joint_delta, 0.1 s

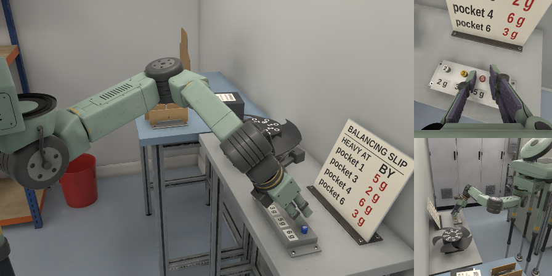R joints -20 102 88 119 115 92 -99, 697 -273 50, 61 -1 -79, -1 -100 1, 27. Torso joints 618. Camera 212 -692 535, 46 76 -45, 86 -52 1

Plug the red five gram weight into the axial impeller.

R503502501498499503501473
